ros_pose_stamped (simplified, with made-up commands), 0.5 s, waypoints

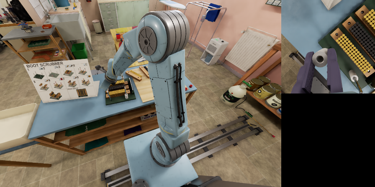R 512 231 190, 31 45 -83, 83 -56 0, 21. Base. Head -19 52. Camera 11 160 665, 59 -20 -78, -32 -95 0
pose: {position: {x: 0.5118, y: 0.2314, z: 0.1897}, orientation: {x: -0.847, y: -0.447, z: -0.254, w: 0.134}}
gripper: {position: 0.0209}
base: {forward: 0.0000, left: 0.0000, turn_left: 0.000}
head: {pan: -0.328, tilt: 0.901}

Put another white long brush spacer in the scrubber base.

pose: {position: {x: 0.5117, y: 0.2329, z: 0.1030}, orientation: {x: -0.848, y: -0.448, z: -0.251, w: 0.131}}
gripper: {position: 0.0000}
base: {forward: 0.0000, left: 0.0001, turn_left: 0.000}
